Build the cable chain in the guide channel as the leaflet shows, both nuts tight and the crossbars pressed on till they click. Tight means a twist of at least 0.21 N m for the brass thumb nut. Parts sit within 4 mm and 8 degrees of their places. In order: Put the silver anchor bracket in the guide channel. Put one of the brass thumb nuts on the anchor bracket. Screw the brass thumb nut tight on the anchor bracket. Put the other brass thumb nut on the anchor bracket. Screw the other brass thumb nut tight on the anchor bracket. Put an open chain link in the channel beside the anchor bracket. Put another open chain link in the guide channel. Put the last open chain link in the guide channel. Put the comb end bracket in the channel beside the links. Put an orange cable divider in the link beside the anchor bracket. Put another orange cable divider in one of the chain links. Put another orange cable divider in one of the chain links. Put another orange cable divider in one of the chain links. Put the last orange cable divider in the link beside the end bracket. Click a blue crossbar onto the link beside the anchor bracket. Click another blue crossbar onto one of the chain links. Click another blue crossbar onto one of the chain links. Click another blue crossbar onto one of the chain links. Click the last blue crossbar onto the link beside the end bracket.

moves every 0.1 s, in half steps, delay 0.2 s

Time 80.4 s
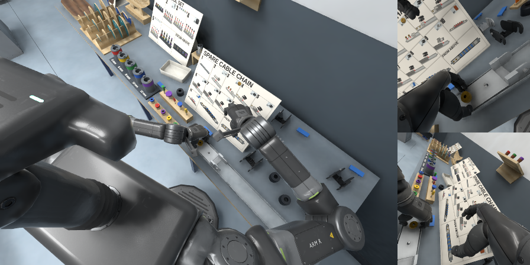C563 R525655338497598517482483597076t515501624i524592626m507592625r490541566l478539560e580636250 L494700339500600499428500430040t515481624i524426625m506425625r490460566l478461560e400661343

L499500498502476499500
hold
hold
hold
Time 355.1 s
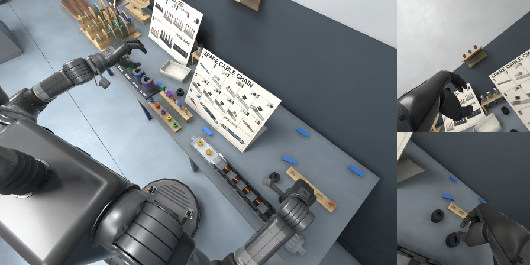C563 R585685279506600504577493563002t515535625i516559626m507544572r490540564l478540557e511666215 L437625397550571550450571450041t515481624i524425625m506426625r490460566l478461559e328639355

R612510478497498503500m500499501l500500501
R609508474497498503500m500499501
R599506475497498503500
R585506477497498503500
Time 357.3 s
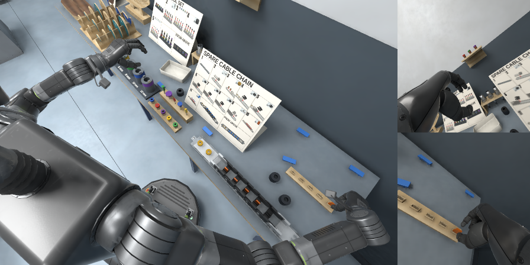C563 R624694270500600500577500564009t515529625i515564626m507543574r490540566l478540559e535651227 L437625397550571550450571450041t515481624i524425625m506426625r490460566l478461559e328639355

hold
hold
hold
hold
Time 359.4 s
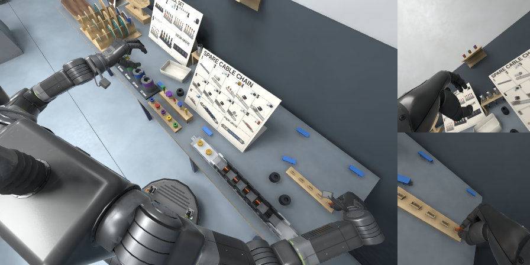C563 R624696270500600500576500564000t515539624i516554626m507544570r490540562l479540556e534651227 L437625397550571550450571450041t515481624i524425625m506426625r490460566l478461559e328639355

R479458493
R456452485m500500497r500501498l500501498
R429456474502500499500
R409462465
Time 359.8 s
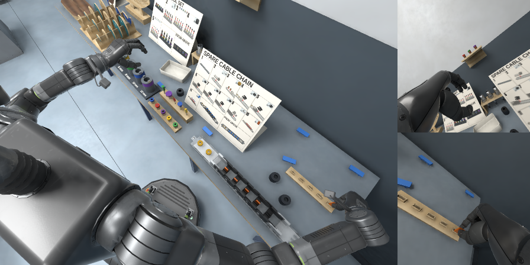C563 R622689269500600500577500564000t515539625i516554626m507544567r490540559l478541554e532651222 L437625398550571550450571450041t515481624i524425625m506426625r490460566l478461559e328639355

R402466461502500499500m500501499r500501499e428536443
R400472461
R399480464500498500500
R397488472
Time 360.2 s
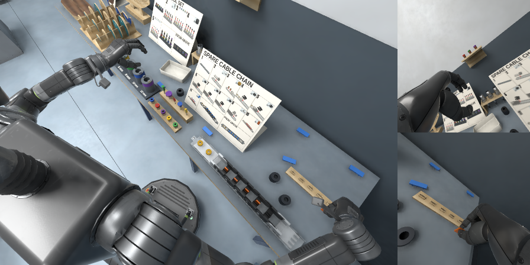C563 R604682261502600502577497564000t515539625i516554626m507544565r490541558l478541552e518658210 L437625397550571550450571450041t515481624i524425625m506426625r490460566l478461559e328639355

R397498487
R397506503
R397510516499498504500
R400516521497498505500
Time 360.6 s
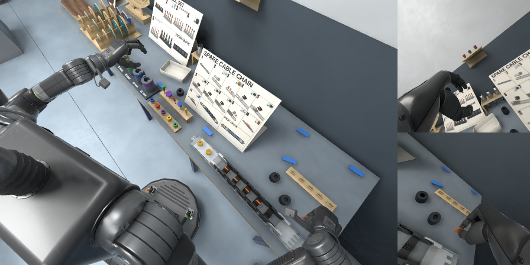C563 R585680256503600502576497565000t515539625i516554626m507545564r490541558l478541552e505663204 L437625397550571550450571450041t515481624i524425625m506426625r490460566l478461559e328639355

R417524523
R441532518
R472540510
R495540504
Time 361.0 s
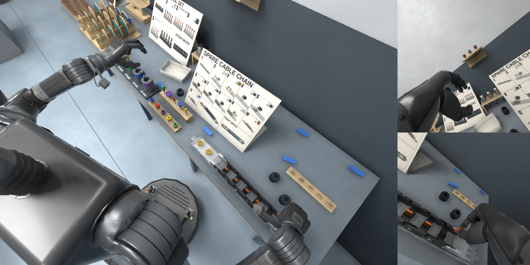C563 R563684260501600500576499565000t515539625i516554626m507545564r490541558l478541552e487668202 L437625397550571550450571450041t515481624i524425625m506426625r490460566l478461559e328639355

R502530501501500502500
R502514501
R501506502
hold
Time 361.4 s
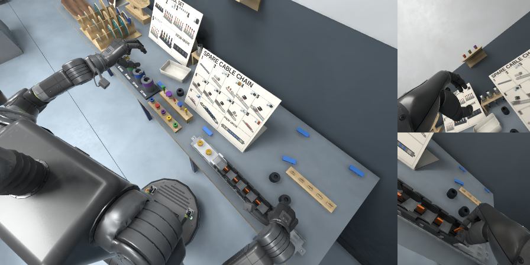C563 R561691261500600500576500565000t515539625i516554626m507545564r490541558l478541552e484669202 L437625397550571550450571450041t515481624i524425625m506426625r490460566l478461559e328639355

hold
R501498502
hold
hold
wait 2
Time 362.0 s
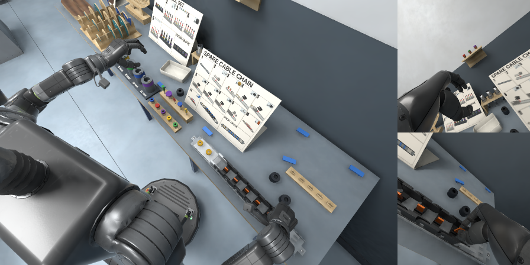C563 R561691261500600500576499565000t515539625i516554626m507545564r490541558l478541552e484669202 L437625397550571550450571450041t515481624i524425625m506426625r490460566l478461559e328639355

R503500503
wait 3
R501502502
R501506502501504498500
R501508504
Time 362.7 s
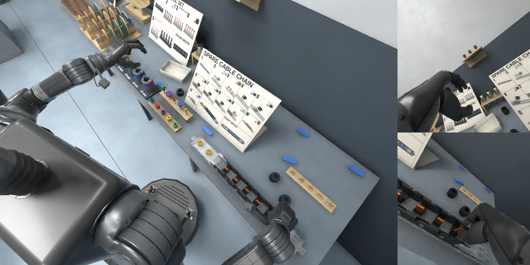C563 R562692261500600500576499565000t515539625i516554626m507545564r490541558l478541552e484669202 L437625397550571550450571450041t515481624i524425625m506426625r490460566l478461559e328639355

R501510504501504498500
R501510502
R501510502501502498500
R501512502
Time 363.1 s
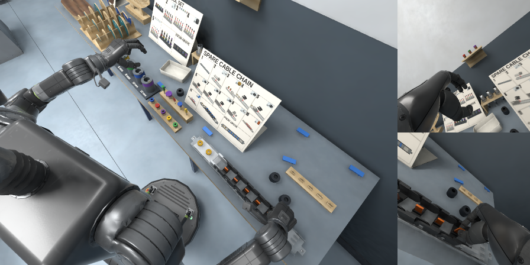C563 R562694261502600502577498563000t515539625i516554626m507545564r490541558l478541552e482670203 L437625397550571550450571450041t515481624i524425625m506426625r490460566l478461559e328639355

R501512502
hold
hold
hold
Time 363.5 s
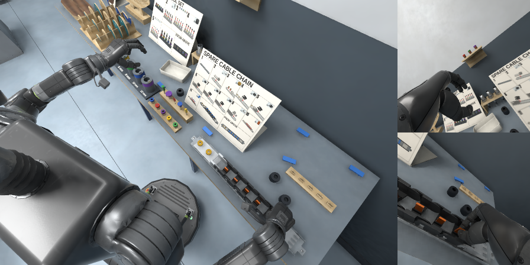C563 R562696261503600502578496563000t515539625i516554626m507545564r490541558l478541552e480670204 L437625397550571550450571450041t515481624i524425625m506426625r490460566l478461559e328639355

Rt501504499i501495499r500501500
Rt500501500i500499500r500500499
Rt500499500i500501500r500499500
Rt500498500i500501500r500499500
Ri499504500
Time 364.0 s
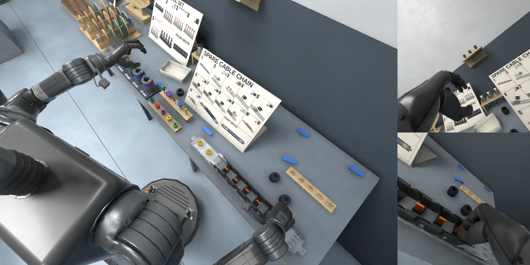C563 R562696261503600502578496563000t515538625i516554626m507545564r490541557l478541552e480670204 L437625397550571550450571450041t515481624i524425625m506426625r490460566l478461559e328639355

Rt501498499i499508501
Rt500497499i498511500m500499503r500500502l500500502
Ri499510500m500500506r500500504
Rt500498500i499505499m500500506r500499504l501498505
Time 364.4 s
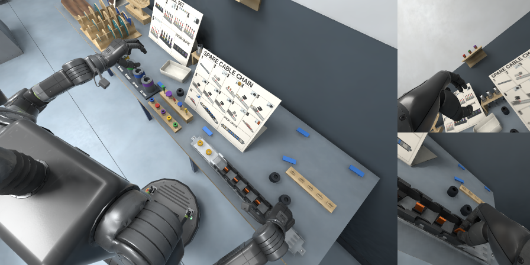C563 R562696261503600502578496563000t515536624i516557627m507544565r490541558l478541553e480670204 L437625397550571550450571450041t515481624i524425625m506426625r490460566l478461559e328639355

Rt500497501i500504500r500498503
R502496501m500500502r500499503l500499504
R502486501t500496502i499505501m499500502l500500502
R498472507t500497501i499504501m499499503r500501503l500500502
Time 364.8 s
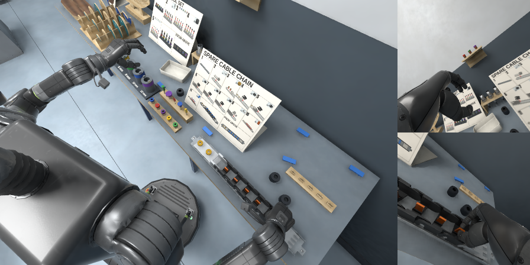C563 R562696261503600502578496563000t515536624i516556624m507544571r491539563l479539557e480670204 L437625397550571550450571450041t515481624i524425625m506426625r490460566l478461559e328639355

R492456517t500504499i500498499m500499502r500501501
R480450534t500501499i500499500r500501501e517506516
R463454562500498500500
R448466583502498499500
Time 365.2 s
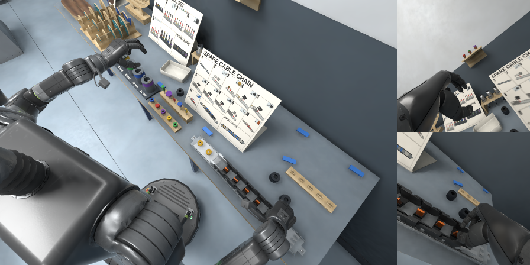C563 R560688265503600502578496563000t515536624i516558625m506543574r491540565l479539560e483670205 L437625397550571550450571450041t515481624i524425625m506426625r490460566l478461559e328639355

R441476589
R436490586499498502500
R429506582
R430522569497498505500
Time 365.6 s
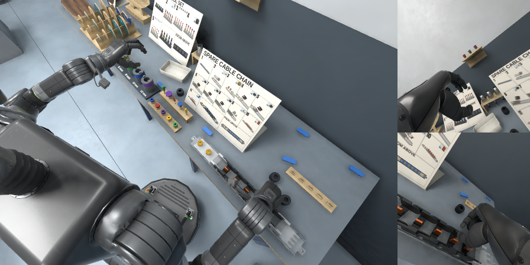C563 R548683282503600502577496564002t515534624i516559625m506543574r491540566l479539560e485674214 L437625397550571550450571450041t515481624i524425625m506426625r490460566l478461559e328639354

R433532558497498505500
R447532541e482506509
R471522523499498502500e499498490
R489512507e508494485
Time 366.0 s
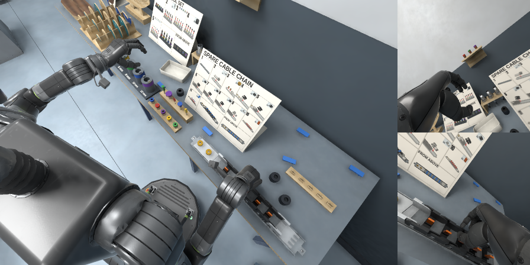C563 R534688294501600500576499565002t515534624i516559625m506543574r491540566l479539560e480678220 L437625398550571550450571449041t515481624i524425625m506426625r490460566l478461559e328639355

R501504502e506496492
hold
hold
hold
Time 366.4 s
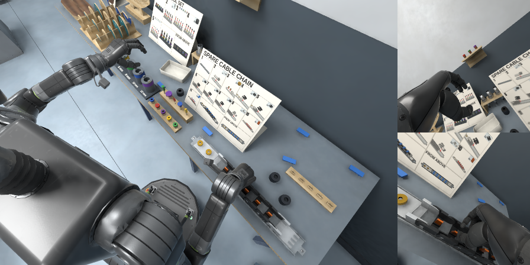C563 R532690295500600500576500565002t515534624i516559625m506543574r491540566l479539560e481677218 L437625397550571550450571450041t515481624i524425625m506426625r490460566l478461559e328639355

R500506500
R502512499
R501518498
R502518499
R500516500
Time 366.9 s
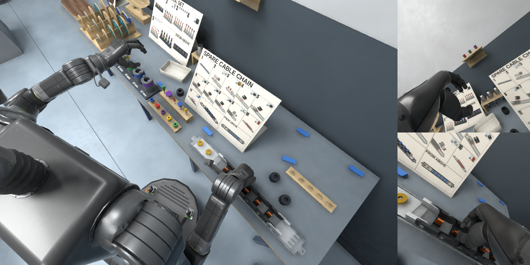C563 R532692295500600500576500565002t515534624i516559625m506543574r491540566l479539560e480677217 L437625397550571550450571450041t515481624i524425625m506426625r490460566l478461559e328639355

R500514500
R500512500
R502508501
Rt500501500i500498500
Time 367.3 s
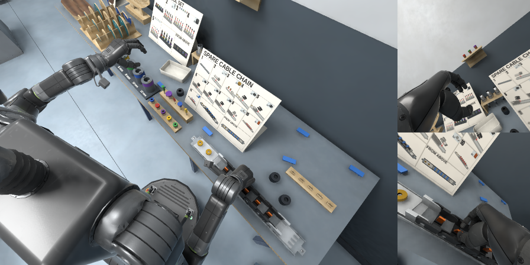C563 R532695295500600500576500565001t515535624i516558625m506543574r491540566l479539560e478676216 L437625397550571550450571450041t515481624i524425625m506426625r490460566l478461559e328639355

Rt501505499i501495498m500500497r499500498l500500498
Rr500500497l501500497
Rt500498501i500504501m500500501r500500501l500500501
R500500500t499496501i499506502l500500502
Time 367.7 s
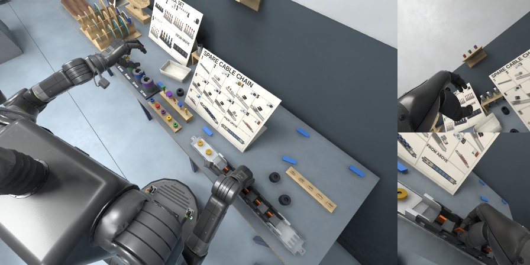C563 R532696295500600500576500565000t515538623i516554624m506543572r490540564l479539559e478676216 L437625397550571550450571450041t515481624i524425625m506426625r490460566l478461559e328639355

Rt500501500i499500500m500500501r500500501l500500501
Rt500506499i500496499m500500497r500500497l501500497
hold
Rt500504499i500496499m500500497r500500497
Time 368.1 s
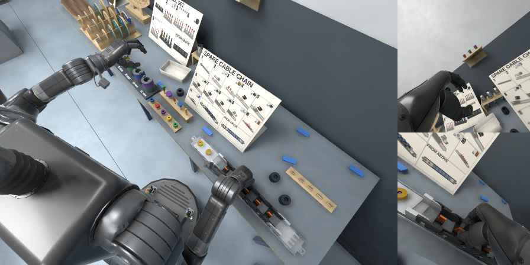C563 R532696295500600500576500565000t515537624i516556625m507543574r490540566l479539560e478676216 L437625397550571550450571450041t515481624i524425625m506426625r490460566l478461559e328639355

Rt501504499i501495499m500500497r500500497l500500497
Rm500500497
Rm500500497r500500497
Rt500506498m500500497r500501498l500501498
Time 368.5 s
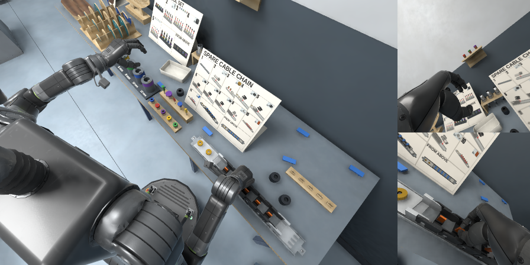C563 R532696295500600500576500565000t515539624i516555625m507543570r490540561l479539556e478676216 L437625397550571550450571450041t515481624i524425625m506426625r490460566l478461559e328639355

hold
hold
Rm500501498r499501499l500501499
hold
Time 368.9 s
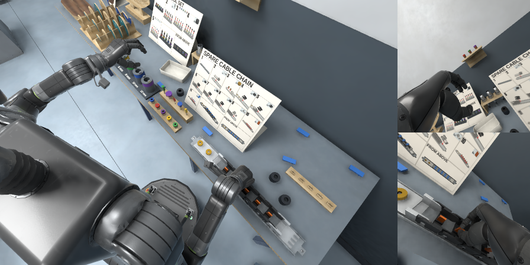C563 R532696295500600500576500565000t515539624i517554625m507544566r491541559l479540553e478676216 L437625397550571550450571450041t515481624i524425625m506426625r490460566l478461559e328639355

hold
Rt500503499i500497499
Rt500501500i500499500m500500501
Rt500499500i500501500
Rt500499500i500502500
R502502499t500499500
Rt500499500
R502496499
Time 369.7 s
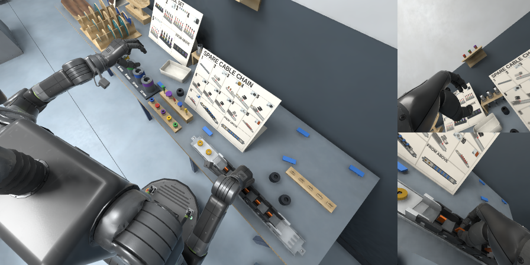C563 R532696295500600500576500565000t515538624i516556625m507545565r490542558l478541552e478676216 L437625397550571550450571450041t515481624i524425625m506426625r490460566l478461559e328639355

R502484501
R504470505i500501500m500499501r500499502l500499501
R507458517500494500500t500499500i499502500m500498504r500500502l501498503
R511454534500488500500t500498500m500499504r501498503l501498503
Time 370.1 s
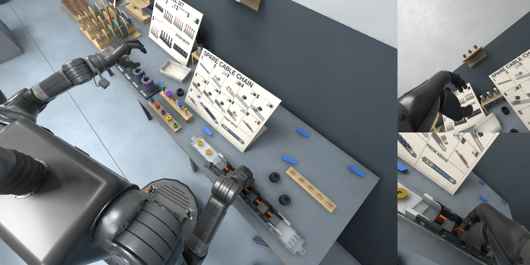C563 R532694295500600500576500565000t515537624i516556625m507545565r490542558l478541552e479677217 L437625397550571550450571450041t515481624i524425625m506426625r490460566l478461559e328639355

R520460567500478500500m500499504r500498503l500499505
R527470592500472500500m500499503r500498503l500500503
R526478596500470500500i500501500m500500502r500500502l500501503
R519480584500472500500m500500502r500500502l501500502
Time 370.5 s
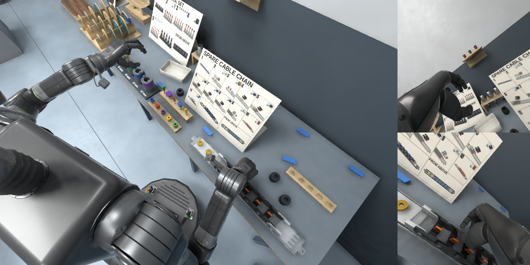C563 R535686305500600500568500573000t515535624i516558625m507543570r490539562l478538557e494677229 L437625397550571550450571450041t515481624i524425625m506426625r490460566l478461559e328639355

R509484554500478500500
R503488526500486500500m499501502r500500502l500500501
R500494506r500501501
R500496500502498501500r500501501
